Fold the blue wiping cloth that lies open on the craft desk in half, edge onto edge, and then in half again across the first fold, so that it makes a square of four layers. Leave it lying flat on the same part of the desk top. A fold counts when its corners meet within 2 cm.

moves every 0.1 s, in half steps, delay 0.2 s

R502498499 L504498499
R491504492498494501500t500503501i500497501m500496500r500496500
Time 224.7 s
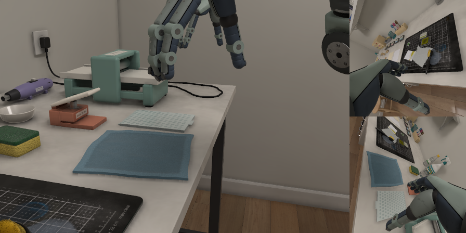C519 R520522440499600500413499451081t513490603i518589604m503590605r489590602e575452409 L510517334500600500587500549081t513510603i518411604m503411605r489410602e596471328

R473512481497486503500t500507501i500493501m500493500r500493500e492498523
R458520471495478504500t500510501i500490501m500490500r500490500e482500532
R451524467495474504500t500511500i500489500m500489500r500490500
R449530467493470504500t500511500i500490500m500489500r500489500e458514542
R451534467493468506500t500511500i500490500m500489500r500489500e461514551 L502500499
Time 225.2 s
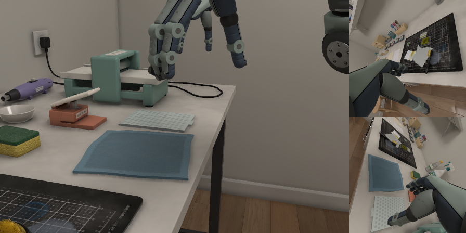C519 R512525435498600497420496440067t513500605i518578606m503580605r490580602e571453414 L510517334500600500587500549081t513510603i518411604m503411605r489410602e596471328

R453538468492468507500t500511500i500489500m500489500r500489500e455520553
R456540469492466507500t500512500i500489500m500489500r500489500e448528551
R459546473492464507500t500511500i500489500m500488500r500489500e449534559
R464550475492464507500t500502500i500499500m500499500r500494500e449540559
R471554479493464506500t501508499i500495499m500498499r500496500e449546561
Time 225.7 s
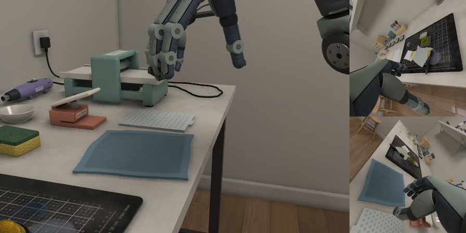C519 R499536426496599489442488419034t513516605i518562606m503562605r490563602e559459428 L510517334500600500587500549081t513510603i518411604m503411605r489410602e596471328

R476558482493464506500t500500499i500497500m500498500e450552563
R481558485492462507500t500503500m500496500e450560558
R486562489491464505500t500504500i500497500m500498500r500499500e452568558
R490562495491464505500t500500501i500499500m500499500e459570554
R495558497493468506500t500501500i500499500m500499500e464568548
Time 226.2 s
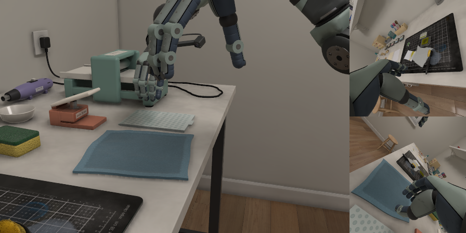C519 R493551422496598480473480406025t513520604i518557606m503559605r490559602e547472443 L510517334500600500587500549081t513510603i518411604m503411605r489410602e596471328

R499542498495476506500t500499500i500501500e476552532
hold
hold
hold
R504498499
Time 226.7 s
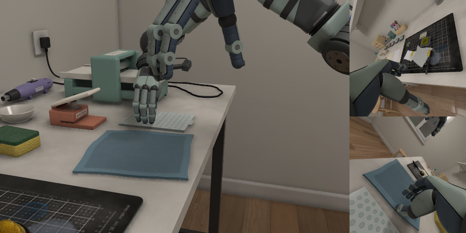C519 R491560421497597476489476403024t513521604i518558605m503558605r490558602e542482450 L510517334500600500587500549081t513510603i518411604m503411605r489410602e596471328

hold
hold
R506498498
R506496498
hold
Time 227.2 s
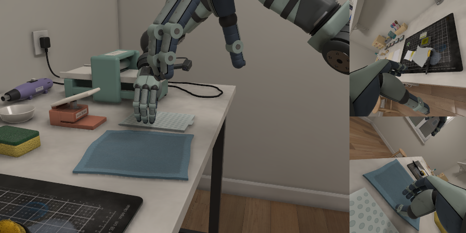C519 R492560421497597476489476404024t513521604i518558605m503558605r490558602e542482449 L510517334500600500587500549081t513510603i518411604m503411605r489410602e596471328

hold
hold
R502502501
R501504502
R499506502
R499508502
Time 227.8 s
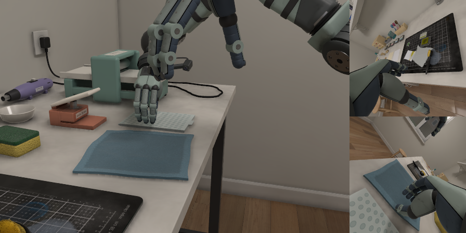C519 R492560422497597476489476404024t513521604i518558605m503558605r490558602e542482450 L510517334500600500587500549081t513510603i518411604m503411605r489410602e596471328

R501510502499498498500
R502510501
R502508501500500500500
R502508499
R502508499
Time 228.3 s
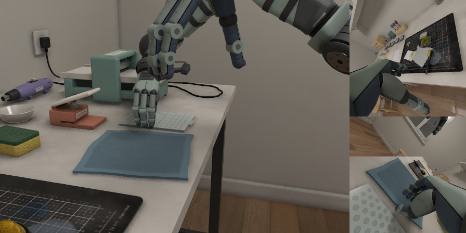C519 R491563422498597476490476404024t513521604i518558605m503558605r490558602e541485451 L510517334500600500587500549081t513510603i518411604m503411605r489410602e596471328

R502510499
R502510499
R504508499
R504508499
R504498499
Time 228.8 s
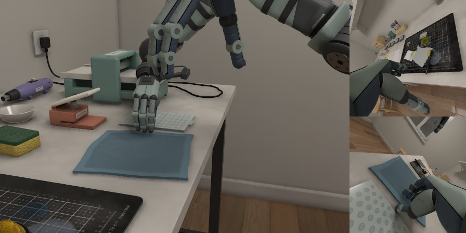C519 R491566422498597476490476404024t513521604i518558605m503558605r490558602e540486451 L510517334500600500587500549081t513510603i518411604m503411605r489410602e596471328

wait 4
Rt499500500
hold
R503498495
R501498489
R501498483
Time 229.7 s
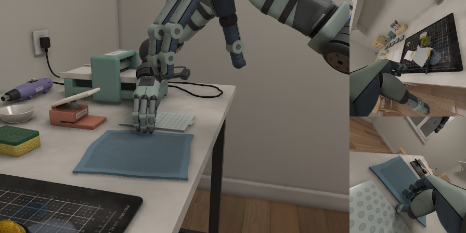C519 R491566422498597476490476403024t512521604i518558605m503558605r490558602e540486450 L510517334500600500587500549081t513510603i518411604m503411605r489410602e596471328

R501500483
R501500489
hold
Rt501500500
hold
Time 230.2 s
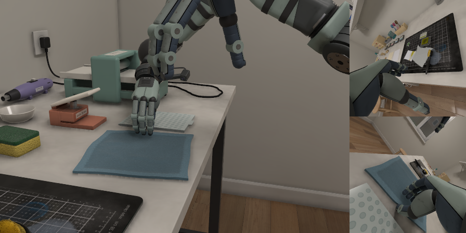C519 R490566419498597476490476403024t512521604i518558605m503558605r490558602e539486449 L510517334500600500587500549081t513510603i518411604m503411605r489410602e596471328

Rt501499501
R503500497510500499500
R503502495525500499500t500500501i500499500m500499500r500499500
R502502493535500498500t500502500i500498500r500496500
R502498491538500495500t500501500i500499500r500499500
R501496489538500495500t500502500i500499500r500497500
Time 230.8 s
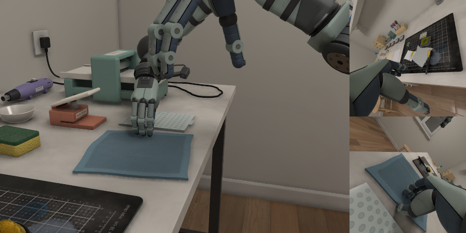C519 R490567419499600490489490401022t513523605i518557605m503557605r490557602e539481440 L510517334500600500587500549081t513510603i518411604m503411605r489410602e596471328

R501494489536500496500t500508498i500496499m500498500r500495500
R503496489530500497500t501515496i500492498m500496499
R503498491524500497500t501517494i500491497m500495498
R502498493515500500500i500493498m500496499r500498500
R501498496506500500500t499492503i500503502m500500501
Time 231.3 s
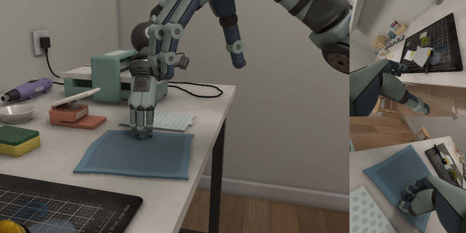C519 R490566417502598519489520403003t514536601i518550604m503553604r490551602e541476422 L510517334500600500587500549081t513510603i518411604m503411605r489410602e596471328

Rt499490505i500502503m500498502
Rt500493503i500503501m500501501r500498500
Rt501507498i500496498m500497499r500496500
Rt500497500i500501500m500501500r500502500
R502496499t500494501i500504501m500502501r500505500
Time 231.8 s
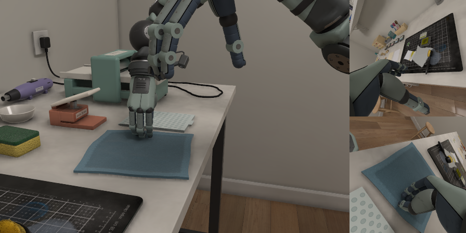C519 R490566417502597522489522403006t513532604i518550604m503551605r490549602e541475421 L510517334500600500587500549081t513510603i518411604m503411605r489410602e596471328

R502490501t499492502i500504502m500502501r500505500
R503486503488500501500t500492501i500507501m500505501r500506500
R504484507476500503500t500493500i500506500m500506500r500506500
R504486513468500505500
R505490517468500505500
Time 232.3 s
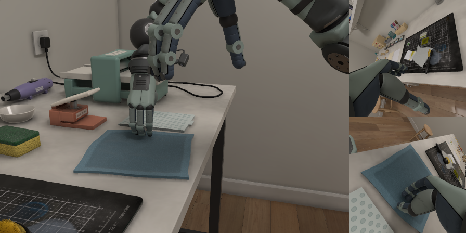C519 R490564417502599514489514402019t513524605i518556606m503555606r490556602e541475426 L510517333500600500587500549081t513510603i518411604m503411605r489410602e596471328

R505494517468500503500
R505498517468500503500
R505504515468500503500
R504508513470500505500
R504506507480500504500
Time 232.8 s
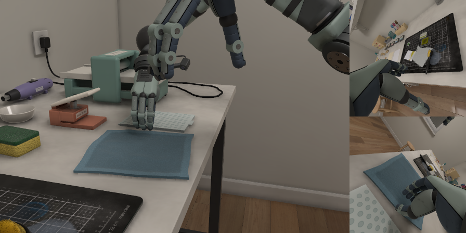C519 R490563421498599485489485402024t513521604i518558605m503558605r490559602e541481445 L510517334500600500587500549081t513510603i518411604m503411605r489410602e596471328

hold
R503498497498500501500
hold
hold
R502498501
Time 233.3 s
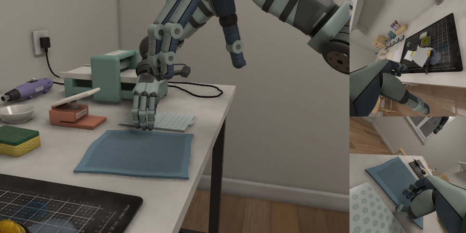C519 R491564422497597476490476404024t513521604i518558605m503558605r490559602e540485450 L510517333500600500587500549081t513510603i518411604m503411605r489410602e596471328

R502502501
R502506499499500498500
R502508499
R504508499
R504508499
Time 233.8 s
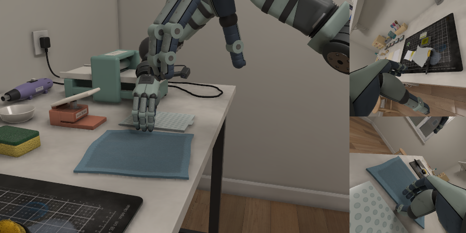C519 R490565422498597476489476404024t513521604i518558605m503558605r490559602e540486451 L510517334500600500587500549081t513510603i518411604m503411605r489410602e596471328

R504508499
R502498499
hold
hold
R504498499
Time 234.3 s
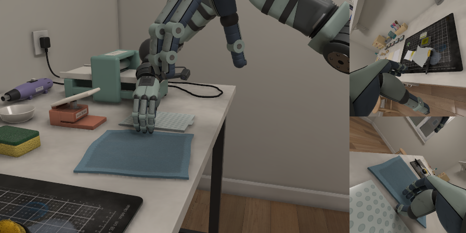C519 R490566422498597476489476404024t513521604i518558605m503558605r490559602e540486451 L510517334500600500587500549081t513510603i518411604m503411605r489410602e596471328

hold
hold
R503498497
R502498491t500499501
R502498487
R502498485
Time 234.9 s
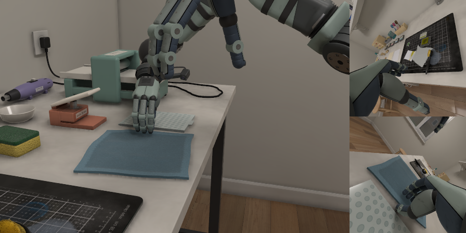C519 R491566422498597476489476404024t513521604i518558605m503558605r490559602e540486450 L510517334500600500587500549081t513510603i518411604m503411605r489410602e596471328

R501498489
hold
hold
hold
R503502497515500500500t500500499
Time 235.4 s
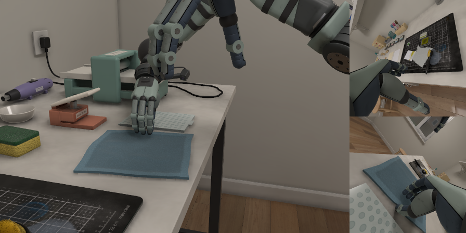C519 R490566419498597476489476404025t513520605i518558605m503558605r490559602e539486449 L510517334500600500587500549081t513510603i518411604m503411605r489410602e596471328

R503504495529500498500t500502499i500498500m500498500r500498500
R502502493539500497500
R502496491539500497500t500502500r500498500
R503494489539500497500i500499500r500496500
R503496489536500496500t500508498i500495499m500497499r500494500
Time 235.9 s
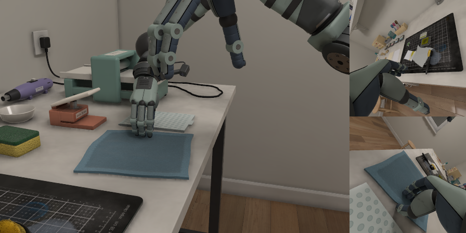C519 R490566419500600499489499401022t513522604i518556605m503557605r490557602e539479435 L510517333500600500587500549081t513510603i518411604m503411605r489410602e596471328

R501496489530500495500t501514496i500491498m500495499
R502496491522500498500i500493498m500496499r500496500
R500498494t499495502i500502501m500500501
R503498495t499494503i500501502m500498501
R503498497500500500500i500503501m500501500r500498500
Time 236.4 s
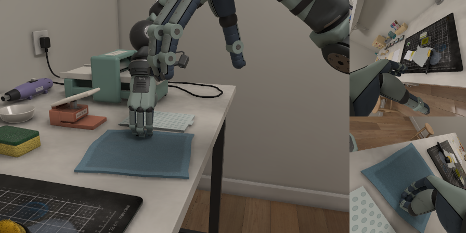C519 R490566417502597522489522403005t514533602i518549604m503552604r490550602e541475421 L510517334500600500587500549081t513510603i518411604m503411605r489410602e596471328

R503498497t501506498i500496498m500497499r500497500
Rt500501500i500499500m500498500r500501500
Rt500504499i500497500m500499500r500498500
R502498499t500508498i500495499m500498500r500498500
Rt500498501i500501500m500500501r500501500
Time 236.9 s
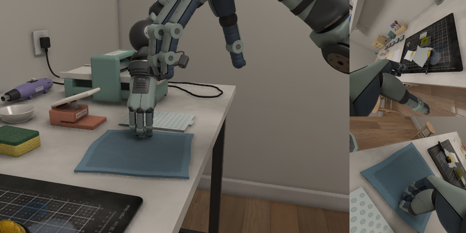C519 R490566417502597522489522403007t513530603i518549605m503550605r490549602e541475421 L510517334500600500587500549081t513510603i518411604m503411605r489410602e596471328

R502496499t500493502i500506501m500503501r500506500
R502492499
R502488501494500502500t500494501i500505501m500504500r500505500
R504486507482500503500t500494500i500506500m500506500r500506500
R504486513470500505500t500495500
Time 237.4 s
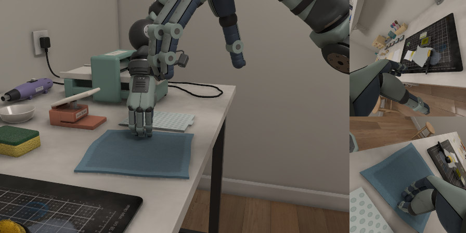C519 R490565417502598521489521403014t513526605i518553605m503553606r490553603e541475422 L510517334500600500587500549081t513510603i518411604m503411605r489410602e596471328

R504488520466500504500t500496500
R505494524468500503500
R507498523468500503500
R506502519468500503500
R505504515468500503500
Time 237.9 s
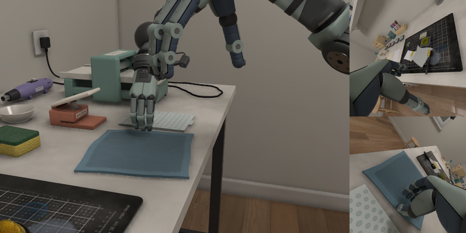C519 R490563421499600493489493401024t513521605i518558605m503558606r489558603e541478440 L510517334500600500587500549081t513510603i518411604m503411605r489410602e596471328

R503506512476500503500
R504504505488500501500
hold
hold
hold
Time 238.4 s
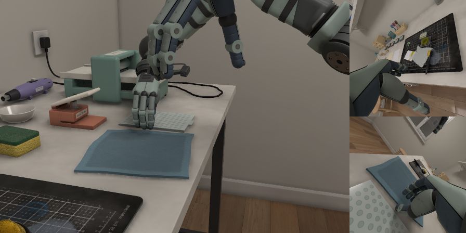C519 R490564423498597476490476403024t513521605i518558605m503558606r489558603e541485451 L510517334500600500587500549081t513510603i518411604m503411605r489410602e596471328

hold
hold
R504502499
R503506497498500501500
R503508497
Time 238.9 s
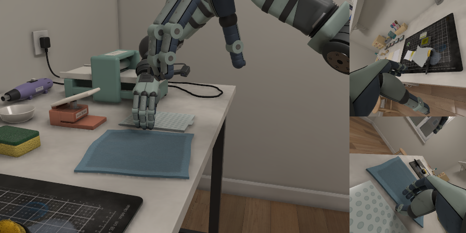C519 R491564423498597476489476403024t513521605i518558605m503558606r489558603e541485451 L510517334500600500587500549081t513510603i518411604m503411605r489410602e596471328

R504510499
R504510499
R504498499
Rt500499500
hold
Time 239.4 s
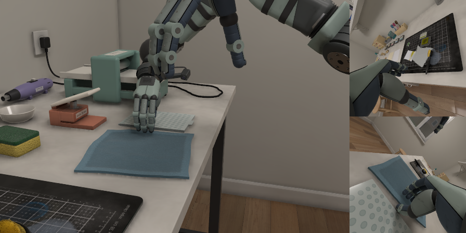C519 R491566423498597476490475404023t512522605i518558605m503558606r489558603e540486452 L510517334500600500587500549081t513510603i518411604m503411605r489410602e596471328

R502498499
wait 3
R503498495
R502498491t500499500
R501500489
R501500489
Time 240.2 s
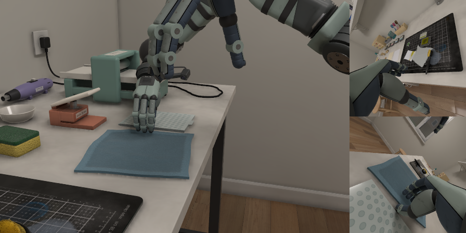C519 R491566422498597475490475404024t513521604i518558605m503558606r489558603e540486451 L510517334500600500587500549081t513510603i518411604m503411605r489410602e596471328

R503500489
R502498487
hold
hold
hold
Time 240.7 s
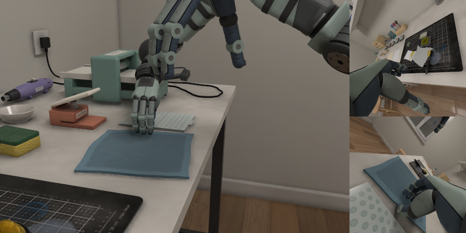C519 R490566419498597476489475404025t513520604i518558605m503558606r489558603e539486450 L510517334500600500587500549081t513510603i518411604m503411605r489410602e596471328

R503500497515500500500
R503502495531500499500t500502500i500499500m500499500r500499500
R502500493539500497500t500503500r500496500
R502498491539500497500t501508498i500496499m500497499r500494500
R501496489538500495500t501514496i500492498m500495498r500494500
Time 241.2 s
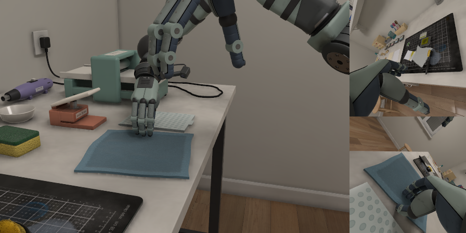C519 R490566419499600492489492401022t513522604i518557605m503557606r490557603e539480440 L510517334500600500587500549081t513510603i518411604m503411605r489410602e596471328

R501496489536500496500t501515495i500491498m500494498
R501496489530500497500
R502498491522500498500t500503500i500498500m500498500r500498500
R502498493t499488505i500505502m500502502r500499500
R502500493t499491505i500502502m500499502
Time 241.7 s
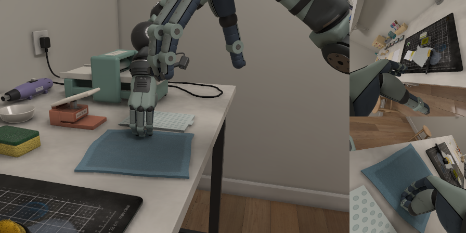C519 R490566418502598521489521403000t514537600i518548603m503551603r490551603e541475422 L510517334500600500587500549081t513510603i518411604m503411605r489410602e596471328

R503500497500500500500t499495502i500502501m500501501r500498500
Rt501508498i500495499m500497499r500496500
Rt500501500i500500501m500499500r500500499
Rt500498501
R502498499m500500501r500503500
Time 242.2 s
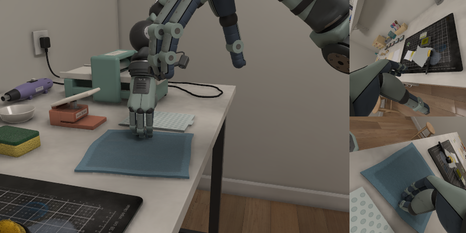C519 R490566417502597522489522403003t513533603i518548604m503550604r490548602e541475421 L510517334500600500587500549081t513510603i518411604m503411605r489410602e596471328

Rt500494501i500506501m500504501r500505500
R502494499i500507500m500505501
R502490501496500501500t500498500m500503501r500502500
R502488506488500501500t500496500i500508500m500506500r500503500
R503490512480500502500t500496500i500504500m500504500r500504500
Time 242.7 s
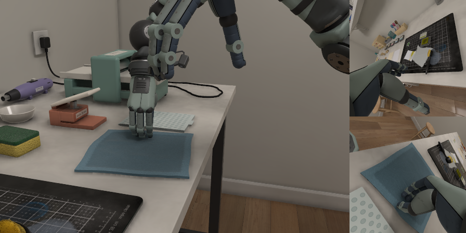C519 R490565417502598522489522403015t513526605i518554605m503553606r490553602e541475422 L510517334500600500587500549081t513510603i518411604m503411605r489410602e596471328

R505494517478500502500i500502500
R505498517478500504500i500499500
R503504516478500504500
R503506512480500502500
R504504505488500501500
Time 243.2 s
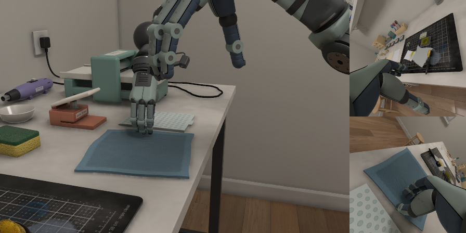C519 R490565420500600503489503401022t513522605i518557605m503557606r489557602e541477434 L510517334500600500587500549081t513510603i518411604m503411605r489410602e596471328

hold
hold
hold
hold
hold
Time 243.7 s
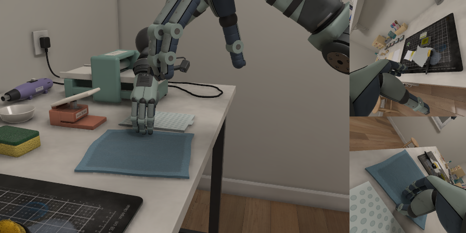C519 R490565421499600498489498401022t513522605i518557605m503557606r489557602e540479438 L510517333500600500587500549081t513510603i518411604m503411605r489410602e596471328

R502502501499500498500
R504504501
hold
R504502499
hold
R502502499m500499500
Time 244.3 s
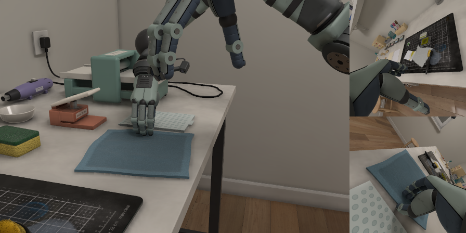C519 R490566421500600497489497401022t513522605i518557605m503557606r489557602e540479438 L510517334500600500587500549081t513510603i518411604m503411605r489410602e596471328

R502502499
R502504499
R502498499m500500499
hold
hold
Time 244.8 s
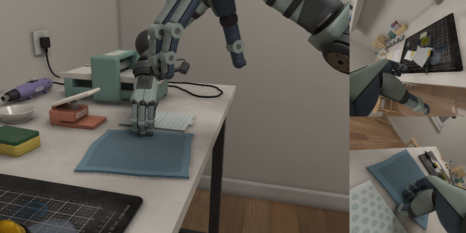C519 R490567421500600497489497401021t513522605i518556605m503556605r489557602e539480438 L510517334500600500587500549081t513510603i518411604m503411605r489410602e596471328

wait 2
Ri500501500m500500501
hold
R504500499
R504502499t500502500i500499500m500499500r500499500
Rt500504499r500496500
R503502497t501511497i500496499m500497499r500494500
Rt501516495i500492498m500496499
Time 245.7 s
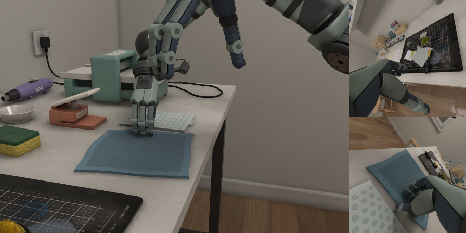C519 R490567421500600497489497401020t513524605i518556605m503556605r489556602e539480438 L510517334500600500587500549081t513510603i518411604m503411605r489410602e596471328

Rt501515495i500492498m500496499
R502500499t501509497m500497499r500498500
Rt500502500i500498500m500499500
Rt500499501i500499500r500498500
Rt499497502i500500501m500500501
Rr500498500
Rt500496501i500501500r500500501
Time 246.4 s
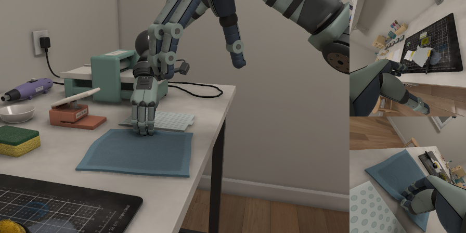C519 R490567420500600497489497401005t513534603i518550605m503551604r489549602e539480438 L510517334500600500587500549081t513510603i518411604m503411605r489410602e596471328

R503498503t500495501i500502500m500501501r500503500
R503498503506500500500t500490501i500506501m500505501r500508500
R503498503513500500500t500494501i500503501m500502501r500504500
R503496503512500499500t500493501i500505501m500505501r500506500
R504496505t500498500m500503500r500501500
R504494505t500495500i500506500m500506500r500504500
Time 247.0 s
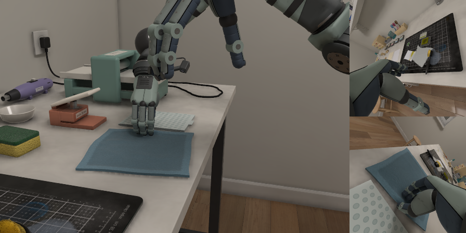C519 R491566421500600503489503401017t513525604i518554605m503555605r489555602e540478435 L510517334500600500587500549081t513510603i518411604m503411605r489410602e596471328

R503488503t500499500i500503500m500502500r500501500
R502480501t500496500i500505500m500504500r500504500
R502474499t500497500i500502500m500502500
R504480499i500501500m500501500
R504490499t500498500
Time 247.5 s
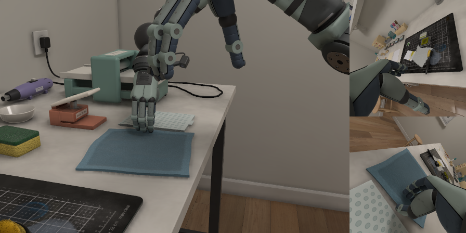C519 R491563423501600504489504401028t513520604i518561606m503560605r489559602e541476436 L510517334500600500587500549081t513510603i518411604m503411605r489410602e596471328

Ri500499500
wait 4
R501496498
hold
hold
hold
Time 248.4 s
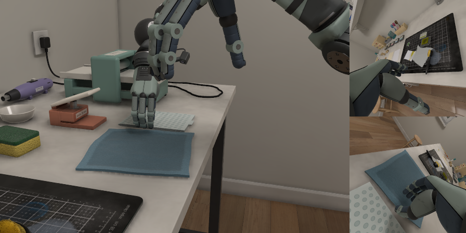C519 R491562422501600504489504401029t513519604i518560605m503560605r489560602e542476435 L510517334500600500587500549081t513510603i518411604m503411605r489410602e596471328

R504496499 L504496499
R504488499e499492502 L504488499e497492503
R504474499e497480503 L504474499e497478503
R504460499e496466501 L504462499e497466503
R504450501e498460501 L504452499e495460506
R502444499e501456502 L504446499e497458509
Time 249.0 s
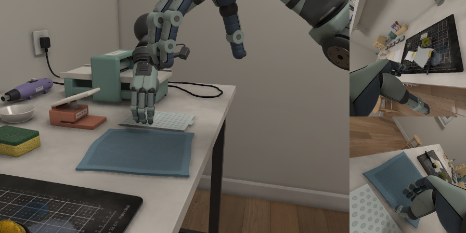C519 R491557422501600504489504401029t513519604i518560605m503560605r489560602e542471436 L510512334500600500587500549081t513510603i518411604m503411605r489410602e596467328

R502446499e501456504 L504446499e497460509
R502452499e499460502 L504452501e495460506
R504456499e496460501 L504456499e497460503
R502456499e496460501 L504458499e497460503
R502454499e496460501 L503456497e497460503
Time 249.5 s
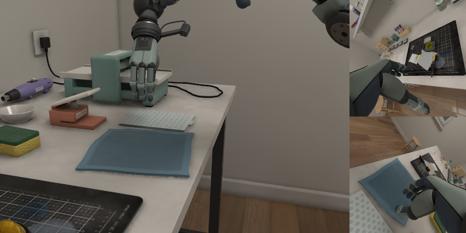C519 R491544422501600504489504401029t513519604i518560605m503560605r489560602e542459436 L510499334500600500587500549081t513510603i518411604m503411605r489410602e596455329

R504456499e496462501 L504456499e496460501
R504454499e496460501 L504454499e497460503
R504454499e497460503 L504456499e497460503
R502454499e497460503 L504456499e497460503
R504454499e496460501 L506456498e497460503
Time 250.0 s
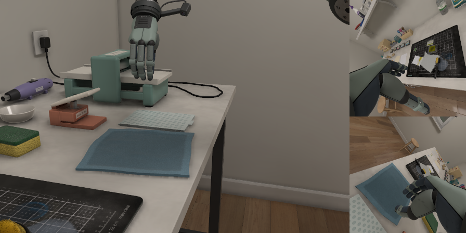C519 R491533422501600504489504401029t513519604i518560605m503560605r489560602e542447436 L510488334500600500587500549081t513510603i518411604m503411605r489410602e596443329

R504458499e496464501 L506460498e496462501
R504470499e492470500 L504470499e494466495
R502486499e492484502 L504484499e495480497
Re494498502
hold
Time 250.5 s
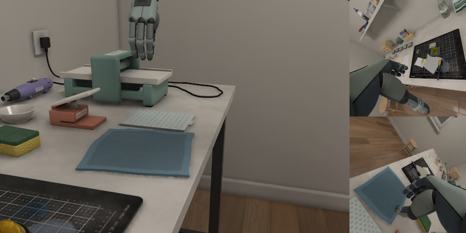C519 R491524422501600504489504401029t513519604i518560605m503560605r489560602e542438436 L510479334500600500587500549081t513510603i518411604m503411605r489410602e596433328

L504498501
hold
R506496498t500499500i500501500m500501500r500501500
R513500488500510500500t500498500i500502500m500502500r500502500
R522508475500522500500
